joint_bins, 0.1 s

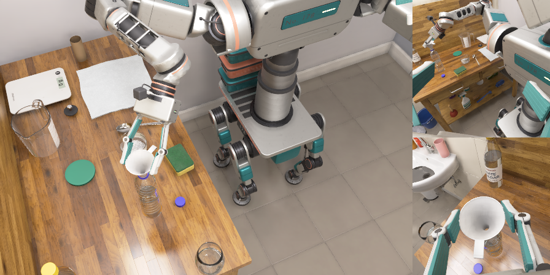R joints 52 119 -35 129 -141 84 52, 442 -680 1137, 56 -58 -59, -72 -69 -1, 70. L joints 86 21 -23 94 -85 114 -80, 400 71 1340, -45 -84 -31, -78 54 -32, 144. Torso joints 241. Camera 1026 -745 2018, -54 23 -81, 40 92 -1

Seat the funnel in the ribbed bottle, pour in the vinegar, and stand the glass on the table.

128 128 128 128 128 128 128 117 128 128 128 128 128 128 128 255 128
